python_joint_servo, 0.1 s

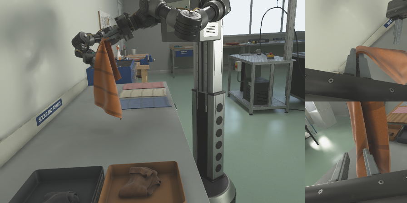R joints 67 17 -61 48 -70 42 19, 612 -24 1168, -17 95 -26, 98 17 0, 30. L joints 72 26 -60 119 -69 -60 59, 621 63 1300, 84 -36 -39, -48 -20 -85, 3. Torso joints 940. Base. Camera 1126 1220 1321, -52 -81 -27, -83 55 -5
right.servo_j([1.174, 0.291, -1.058, 0.839, -1.226, 0.728, 0.324])
right.gripper.move(0.030)
left.servo_j([1.257, 0.457, -1.044, 2.083, -1.211, -1.048, 1.030])
left.gripper.move(0.003)
torso.move(0.940)
base.move(0.000, 0.000, 0.000)

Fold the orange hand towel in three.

right.servo_j([1.176, 0.291, -1.062, 0.836, -1.227, 0.731, 0.321])
right.gripper.move(0.045)
left.servo_j([1.256, 0.457, -1.043, 2.084, -1.208, -1.050, 1.029])
left.gripper.move(0.000)
